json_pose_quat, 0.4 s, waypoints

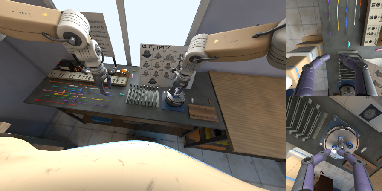R 445 -141 931, 0 0 -100, 50 -87 0, 16, tips 0 -17 146, 0 15 146. L 373 249 991, 0 0 -100, 100 0 0, 23, tips 0 20 146, 0 -20 147. Base. Head 8 57. Camera 88 11 1427, 53 8 -84, 14 -99 0
{"right": {"position": [0.445, -0.141, 0.931], "rotation": [0.001, -0.966, -0.257, 0.001], "gripper": 0.016, "thumb": [0.000, -0.017, 0.146], "index": [0.000, 0.015, 0.146]}, "left": {"position": [0.373, 0.249, 0.991], "rotation": [0.001, 0.706, 0.708, -0.002], "gripper": 0.023, "thumb": [0.000, 0.020, 0.146], "index": [0.000, -0.020, 0.147]}, "base": [0.000, 0.000, 0.000], "head": [0.141, 1.001]}

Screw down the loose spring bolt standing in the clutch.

{"right": {"position": [0.444, -0.142, 0.927], "rotation": [0.000, -0.963, -0.270, 0.001], "gripper": 0.005, "thumb": [0.000, -0.009, 0.145], "index": [0.000, 0.009, 0.145]}, "left": {"rotation": [0.000, 0.706, 0.708, -0.001]}}
